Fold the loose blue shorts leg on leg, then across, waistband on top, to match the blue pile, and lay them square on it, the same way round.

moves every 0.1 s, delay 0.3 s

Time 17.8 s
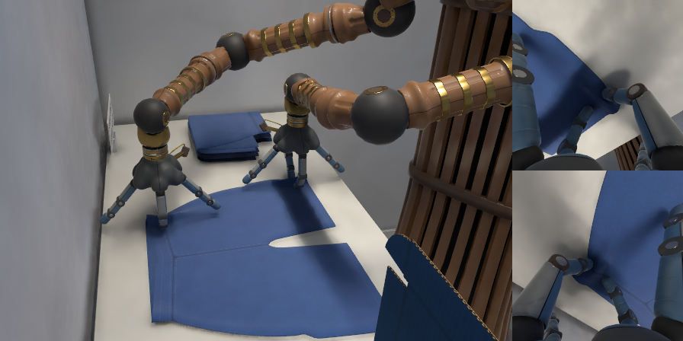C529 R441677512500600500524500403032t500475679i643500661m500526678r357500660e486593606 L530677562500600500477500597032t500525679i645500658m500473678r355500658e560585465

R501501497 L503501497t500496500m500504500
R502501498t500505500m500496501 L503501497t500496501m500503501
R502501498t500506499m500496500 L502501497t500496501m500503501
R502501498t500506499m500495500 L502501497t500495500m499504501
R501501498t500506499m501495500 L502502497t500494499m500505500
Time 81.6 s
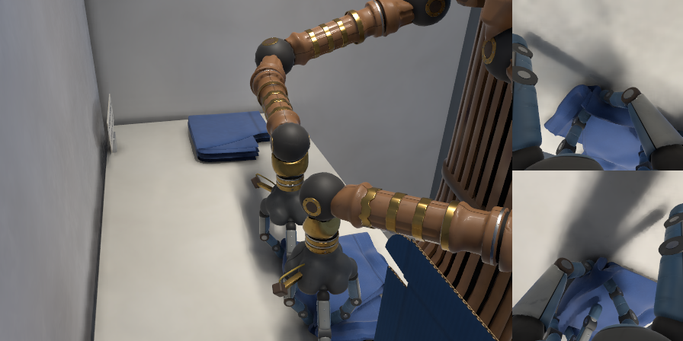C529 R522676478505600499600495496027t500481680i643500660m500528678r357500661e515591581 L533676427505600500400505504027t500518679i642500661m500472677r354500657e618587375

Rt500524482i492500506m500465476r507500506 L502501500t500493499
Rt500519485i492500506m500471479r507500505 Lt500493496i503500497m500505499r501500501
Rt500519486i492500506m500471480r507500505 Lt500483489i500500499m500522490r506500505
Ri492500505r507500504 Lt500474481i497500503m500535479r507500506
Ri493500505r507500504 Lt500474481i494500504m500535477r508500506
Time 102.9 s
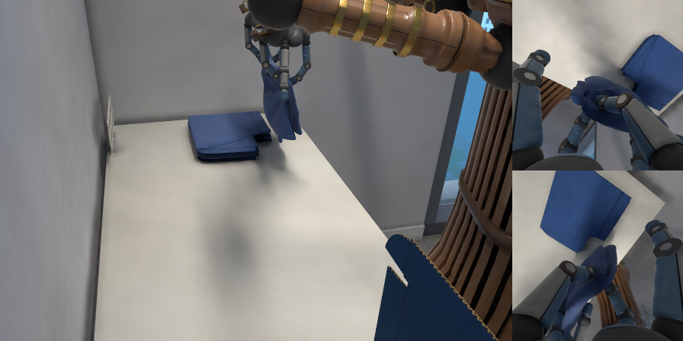C529 R509608630500600500600500497004t500493674i616500677m500516673r384500677e588553696 L520607579500600499400500504007t500506676i615500677m499480674r384500677e511534476

hold
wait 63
R501498502 L500499501
R500498504 L500499504
R499499506 L500499506
R499499507 L499499506
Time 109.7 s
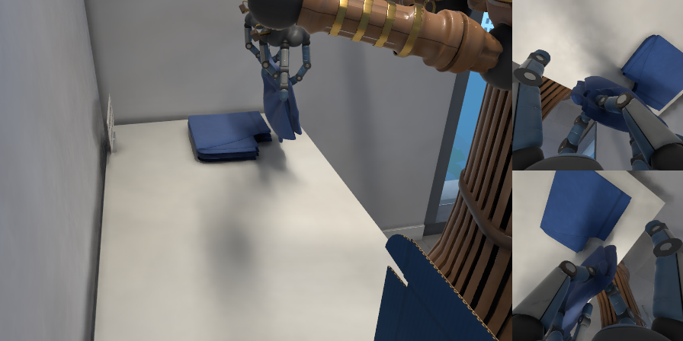C529 R509608629500600500600500497004t500493674i616500677m500516673r384500677e588553696 L520607579500600499400500504007t500506676i615500677m499480674r384500677e511534476

R500499507 L499499507
R500498508 L500499507
R499498509 L499499508
R499498509 L498498509
R499499510 L499499510
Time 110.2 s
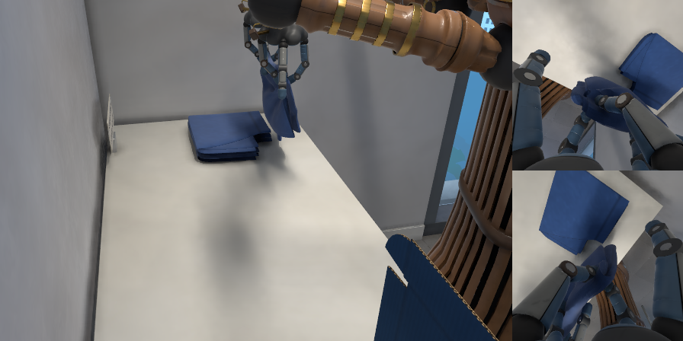C529 R509608633500600500600500497004t500493674i616500677m500516673r384500677e590554697 L519607583500600499400500504007t500506676i615500677m499480674r384500677e512534480

R498499510 L499499510
R498499511e501499500 L498499510
R499499511e503498501 L498499510
R499498511 L499499511
R498499512 L498499512
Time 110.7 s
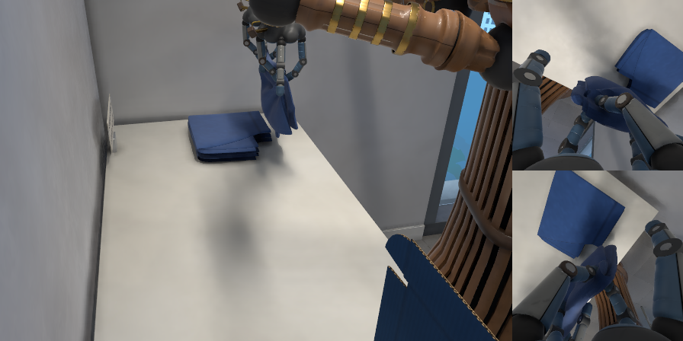C529 R507608639500600500600500497004t500493674i616500677m500516673r384500677e592555697 L518607589500600499400500504007t500506676i615500677m499480674r384500677e512534485

R498500513 L498500512
R498499513 L498499512
R498499513 L499499513
R498499513 L498500513
R498499513 L498500513
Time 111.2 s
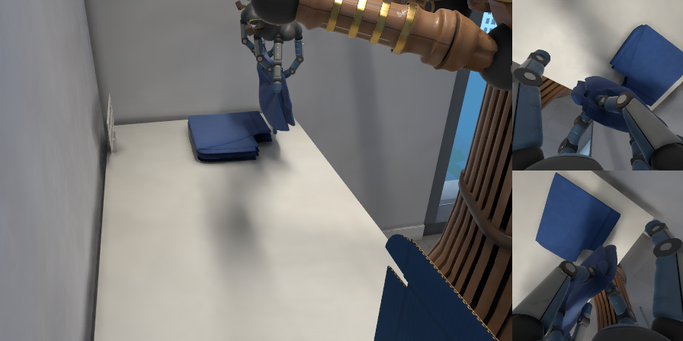C529 R506608647500600500600500497004t500493674i616500677m500516673r384500677e595555698 L516608596500600499400500504007t500506676i615500677m499480674r384500677e513535492

R498499513e501497500 L498500513
R498499514 L497500513
R498499514 L498500513
R497500514 L498500513
R497501514 L498501514
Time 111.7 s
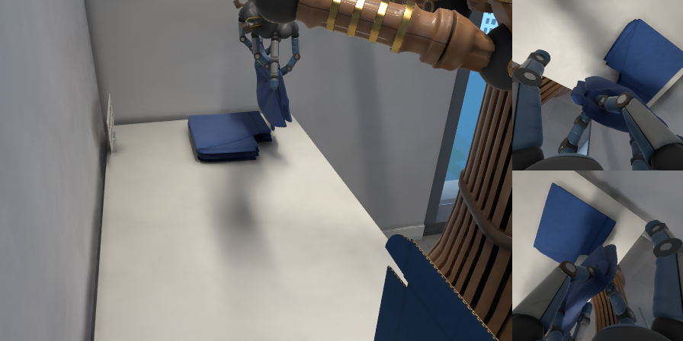C529 R504609655500600500600500497004t500493674i616500677m500516673r384500677e597555699 L515608604500600499400501504007t500506676i615500677m499480674r384500677e514537500

R497501515 L497502515
R497502516 L497503515
R497505514 L497505513
R497507511 L497507510
R496509505e496504499 L497510505
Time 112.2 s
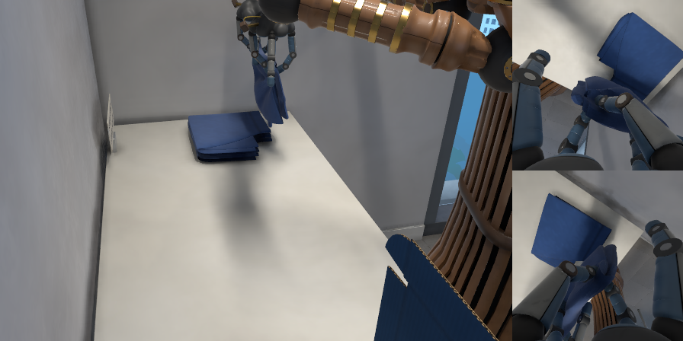C529 R502610663500600500600500497004t500493674i616500677m500516673r384500677e598556700 L513610613500600499400501504007t500506676i615500677m499480674r384500677e517538509

R496510500e495504499 L496511499
R495512497e493506498 L494512496
R493513497 L493514496501500500500
R492511497 L493512497
R492511497 L492511497
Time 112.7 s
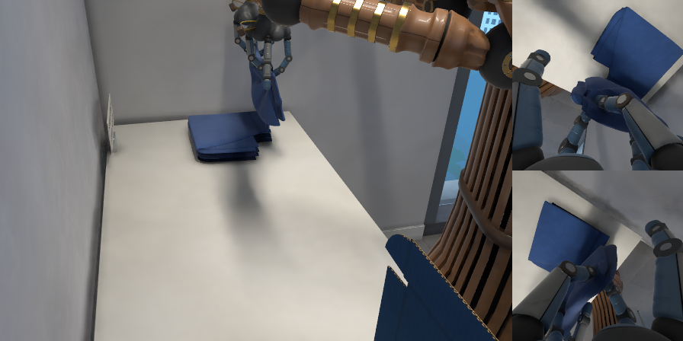C529 R499615669500600499600500497004t500493674i616500677m500516673r384500677e598558700 L510615618500600499400500504007t500506676i615500677m499480674r384500677e518541514

R493510497501501500500 L492510496
R492510497 L492510496
R491509497 L492510496
R491509497500500501500 L492509496
R492508496 L491508496
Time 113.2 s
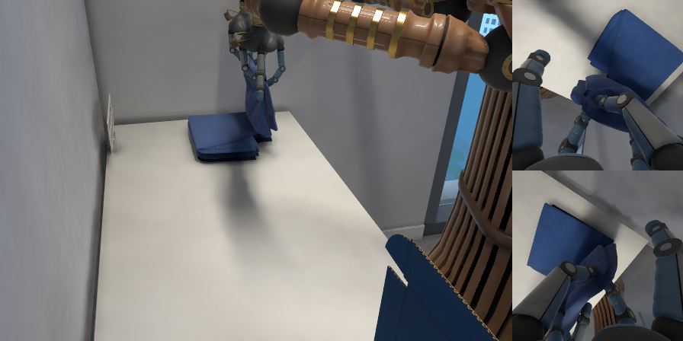C529 R495622668500600500600500496004t500493674i616500677m500516673r384500677e594562698 L505622617501600500400501504007t500506676i615500677m499480674r384500677e517546513

R492508496 L492508496
R492508497 L493508497
R492508497 L493507497
R493507497e489501495 L493507497
R493507497 L493507496
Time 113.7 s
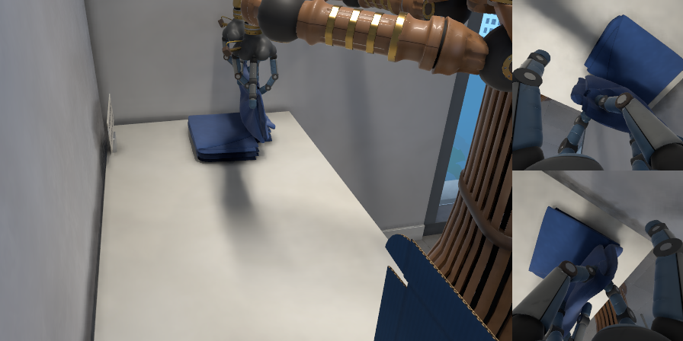C529 R489628666500600500600500496004t500493674i616500677m500516673r384500677e589565696 L500628615500600500400501504007t500506676i615500677m499480674r384500677e516549512

R494506498 L494507496
R494506497 L494506497
R494505498 L494505497
R495505498 L495505497
R496504497 L496505497
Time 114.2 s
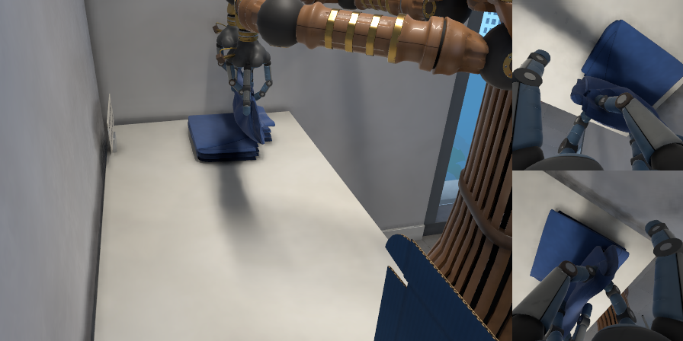C529 R485633665500600500600500496004t500493674i616500677m500516673r384500677e585567694 L495633614501600500400501504007t500506676i615500677m499480674r384500677e516552512

R496503497 L496504498
R496503498 L496503498
R497503498 L497502498
hold
R500499499
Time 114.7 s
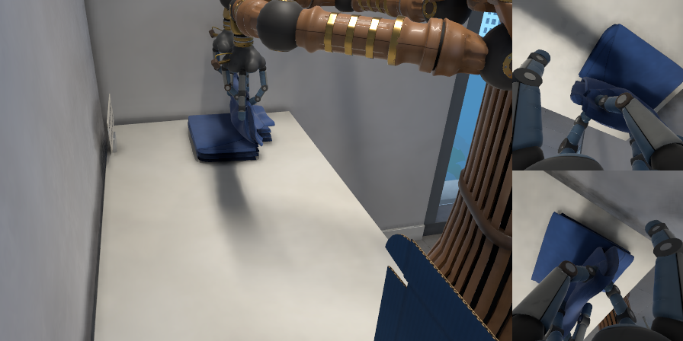C529 R481636665500600500600500496004t500493674i616500677m500516673r384500677e582568693 L492636614501600500400501504007t500506676i615500677m499480674r384500677e516554512

hold
hold
hold
hold
R501498498 L501499497
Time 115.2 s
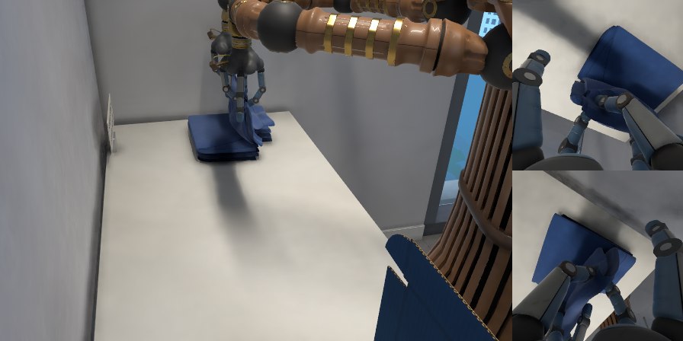C529 R480637664500600500600500496004t500493674i616500677m500516673r384500677e581569692 L491637614500600500400500504007t500506676i615500677m499480674r384500677e516554512

R501498497 L501499496
hold
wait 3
R499500499 L500500498
R497501498 L498501498
R496503497 L496503497
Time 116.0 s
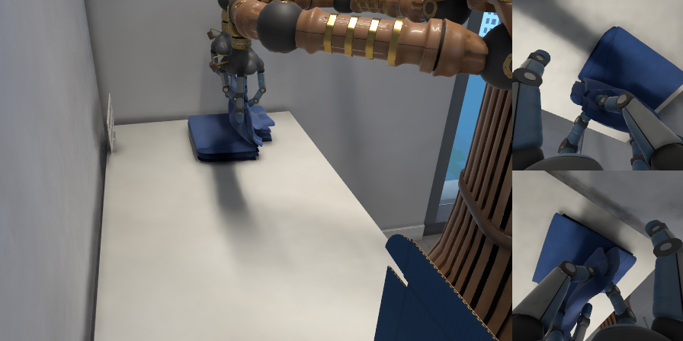C529 R480637664500600500600500496004t500493674i616500677m500516673r384500677e581569692 L491637613500600500400500504007t500506676i615500677m499480674r384500677e516554512

R496504498 L495504497
R495504498 L495504497
R494504498 L495504497
R494505497 L494506497
R493505497 L493506497
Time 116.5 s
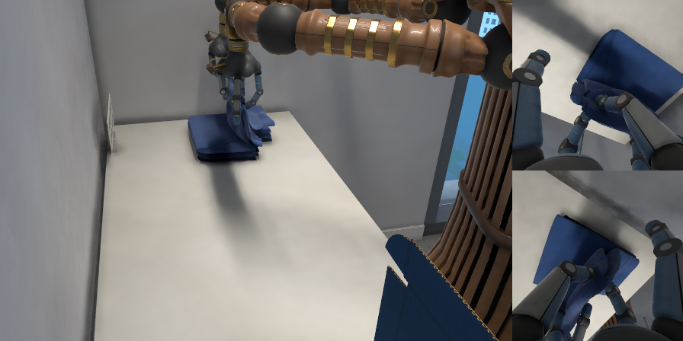C529 R478639663500600500600500496004t500493674i616500677m500516673r384500677e579570691 L488639612500600500400500504007t500506676i615500677m499480674r384500677e516555512

R492506497 L493506497
R492507497 L492507497
R493507497 L492507497
R493507497 L492507496
R492508497e488502492 L492508496501500501500
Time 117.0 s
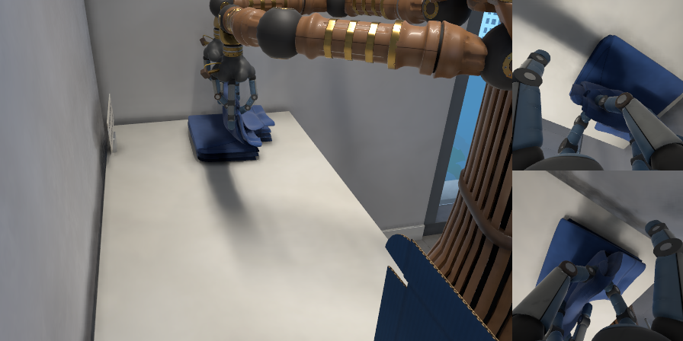C529 R473643662500600500600500496004t500493674i616500677m500516673r384500677e575572688 L484643612501600500400501504007t500506676i615500677m499480674r384500677e516558513

R491508497 L492508497
R491507498 L491508496
R491508497 L492508497
R491508497 L491508497
R492508497 L492508496
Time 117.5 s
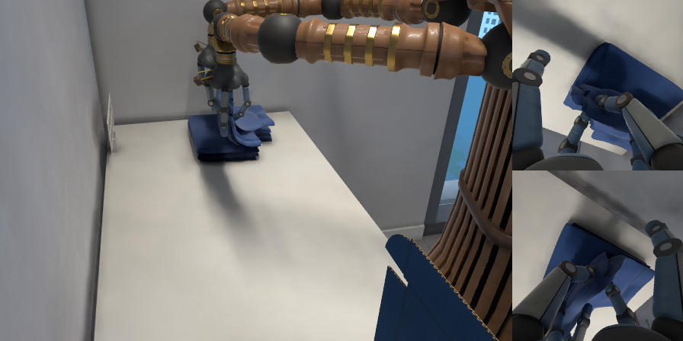C529 R468648661500600500600500496004t500493674i616500677m500516673r384500677e570573685 L479648610500600500400500504007t500506676i615500677m499480674r384500677e516561513

R492508497 L492508496
R493508496 L493508497
R494508497 L493508497
R494508497 L494508497
R494507498 L495508497
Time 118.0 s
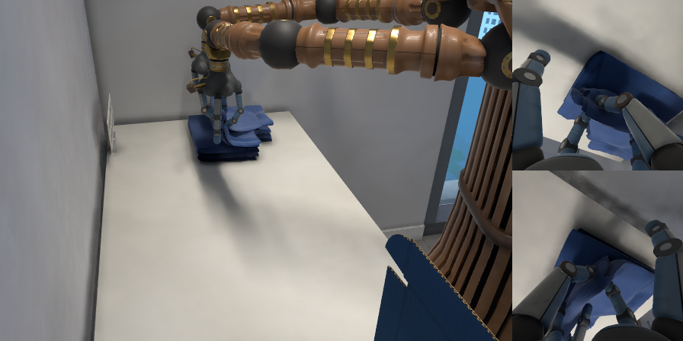C529 R462654660500600500600500496004t500493674i616500677m500516673r384500677e566576681 L473654609500600500400500504007t500506676i615500677m499480674r384500677e517564515

R494507498 L495508497
R495507498 L495507497
R496506497 L496506497
R496506498 L497505497
R497505498 L497505498
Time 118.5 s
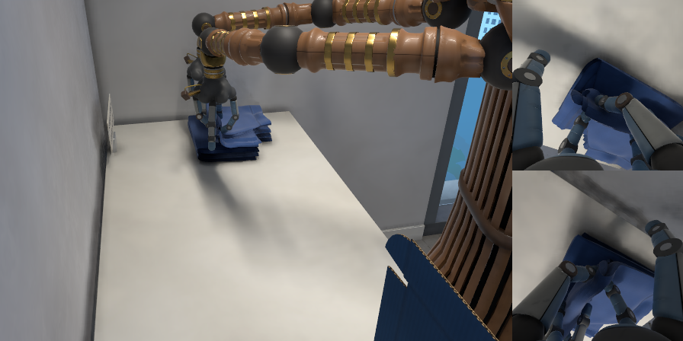C529 R459658660500600500600500496004t500493674i616500677m500516673r384500677e562579678 L470658609500600500400500504007t500506676i615500677m499480674r384500677e518568517

R498504498 L497505498
R498503498 L499504498
hold
hold
R501499499
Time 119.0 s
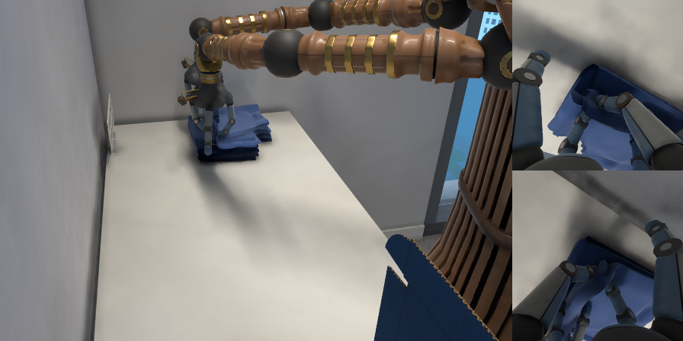C529 R456662659500600500600500496004t500493674i616500677m500516673r384500677e560581675 L467662608500600500400500504007t500506676i615500677m499480674r384500677e519570519

hold
Rt500502496r491500494
Rt500490499r490500494
Rt500489500r488500493
Rt500485502r487500492
Rt500482503r488500492
Rt500481503r490500492
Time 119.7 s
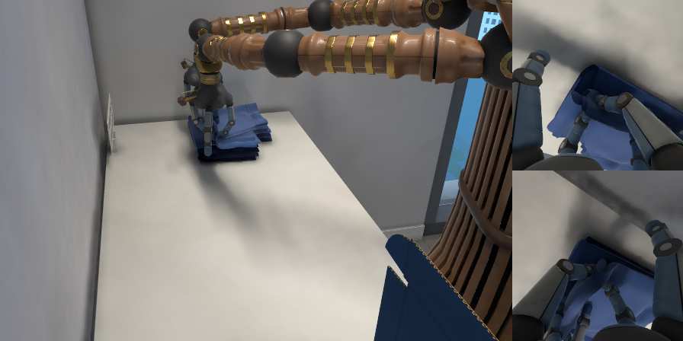C529 R456663659500600500600500496005t500485676i616500677m500510670r378500673e559581675 L467663608500600500400500504007t500506676i615500677m499480674r384500677e519571519

Rt500480503r493500494
Rt500481501
Rt500486499
Rt500487498
Rt500488497
